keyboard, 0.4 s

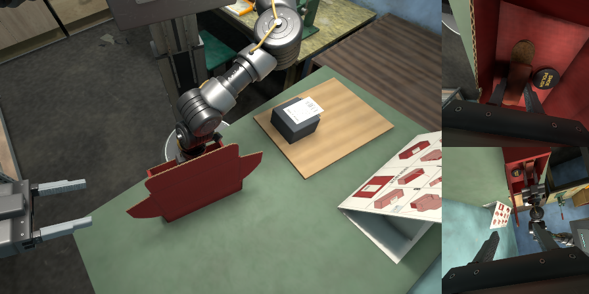R -281 421 154, 82 42 38, -43 1 90, 70. L -131 686 337, -19 98 -9, 42 0 -91, 36. Base. Camera 727, -4 84 54, 100 5 0

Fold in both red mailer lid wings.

L> w1 z12
